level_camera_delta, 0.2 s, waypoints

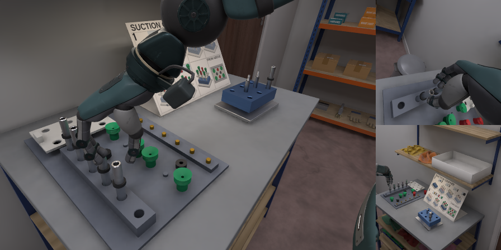R -105 229 263, 0 100 0, -100 0 5, 32, tips 15 23 125, 24 71 125, 6 70 125. Base. Camera 365, 3 54 84, 100 -5 0

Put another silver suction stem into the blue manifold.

R500525500500500500486t500508500i500492500m500492500 B500500501
